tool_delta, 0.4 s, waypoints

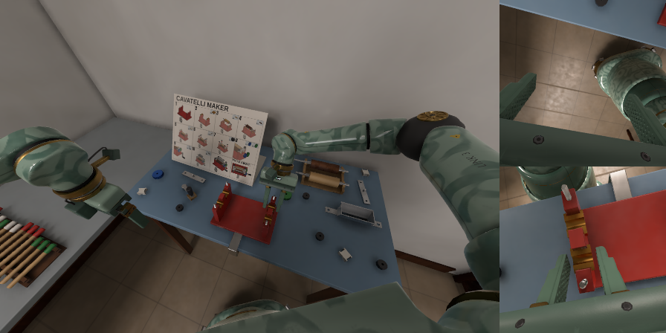R 73 500 273, -18 84 -51, -94 0 33, 34. L -317 392 189, 1 100 1, 95 -1 -32, 110. Base. Camera 585, 0 74 67, 100 0 0

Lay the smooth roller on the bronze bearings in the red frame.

R508500476500501500498 L500500500500500499500 B500500500
